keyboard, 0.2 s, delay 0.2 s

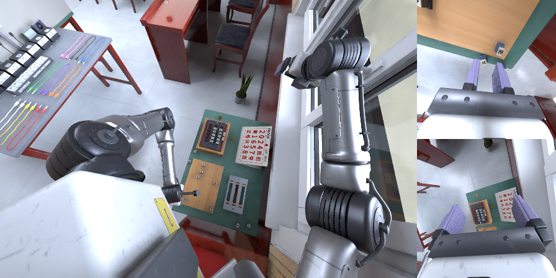R 286 357 372, 5 82 57, 91 19 -36, 94. L -155 802 3, 1 100 0, -13 0 -99, 28. Base. Head 57 68. Camera 875, 0 93 37, 100 0 0

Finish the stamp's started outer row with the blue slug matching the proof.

L> a6 f4 s10 e2
